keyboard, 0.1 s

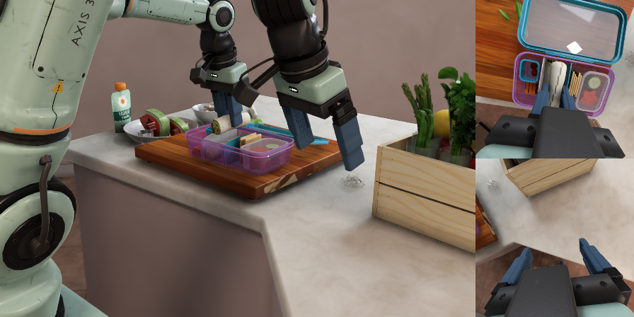R 125 248 744, 31 93 20, 53 1 -85, 94. L -17 318 1154, 14 98 16, 76 0 -65, 25. Camera 443, 0 33 94, 100 0 0

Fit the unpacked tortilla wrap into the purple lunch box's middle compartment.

L> f7 x2
